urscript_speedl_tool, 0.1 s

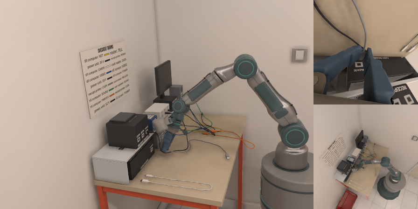R -18 722 1428, -43 89 -14, -35 -30 -89, 12. Base. Camera 1594, -2 31 95, 100 8 0

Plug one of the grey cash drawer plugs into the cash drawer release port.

speedl(in_tool([-0.026, 0.002, 0.011, 0.00, 0.00, 0.00]), a=5)
rq_move(237)
set_base([0.000, 0.000, 0.00])
